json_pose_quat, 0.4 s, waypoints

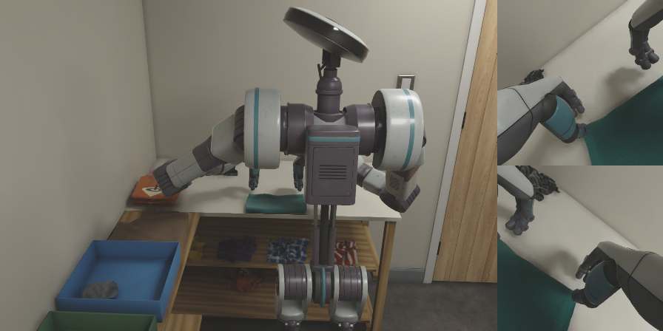R 677 22 861, -18 0 -98, 98 6 -18, 27, tips 22 34 154, 30 81 155, 6 82 154. L 683 234 858, -19 1 -98, -98 8 19, 26, tips 21 -35 153, 30 -81 154, 6 -81 155. Base. Camera -1253 175 1815, 91 4 -41, 4 -100 0
{"right": {"position": [0.677, 0.022, 0.861], "rotation": [0.067, -0.682, -0.725, 0.063], "gripper": 0.027, "thumb": [0.022, 0.034, 0.154], "index": [0.030, 0.081, 0.155], "middle": [0.006, 0.082, 0.154]}, "left": {"position": [0.683, 0.234, 0.858], "rotation": [0.068, 0.675, -0.732, -0.068], "gripper": 0.026, "thumb": [0.021, -0.035, 0.153], "index": [0.030, -0.081, 0.154], "middle": [0.006, -0.081, 0.155]}, "base": [0.000, 0.000, 0.000]}

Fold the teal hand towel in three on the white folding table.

{"right": {"position": [0.677, 0.022, 0.872], "rotation": [0.048, -0.683, -0.727, 0.047], "index": [0.030, 0.081, 0.154]}, "left": {"position": [0.679, 0.234, 0.869], "rotation": [0.053, 0.676, -0.733, -0.050], "thumb": [0.022, -0.035, 0.153], "index": [0.030, -0.081, 0.155], "middle": [0.006, -0.080, 0.154]}}
